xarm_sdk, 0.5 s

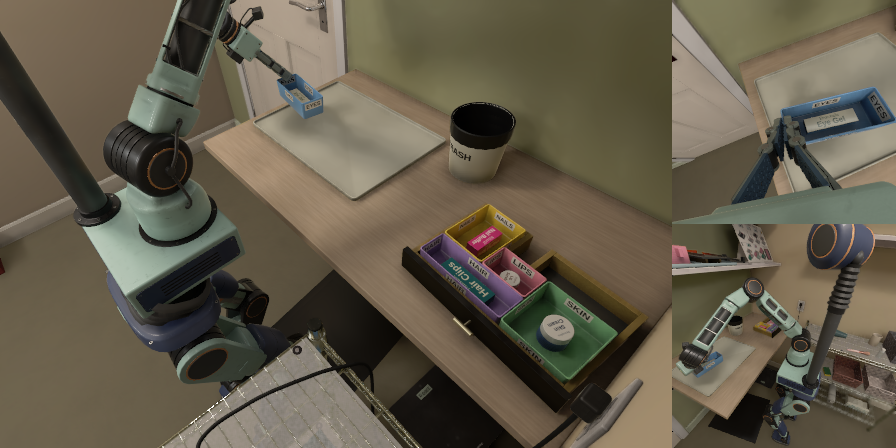R 520 326 133, 61 -17 -77, -19 -98 7, 2. Base. Camera -81 -650 712, 41 54 -73, 75 -65 -7
arm.set_servo_cartesian([519.9, 325.8, 132.9, 174.8, -39.4, -7.8])
arm.set_gripper_position(11)
base.move(0.0, 0.0, 0.0)

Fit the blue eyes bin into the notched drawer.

arm.set_servo_cartesian([518.6, 220.1, 158.0, 174.7, -39.5, -7.3])
arm.set_gripper_position(0)
base.move(0.0, -0.1, 0.0)
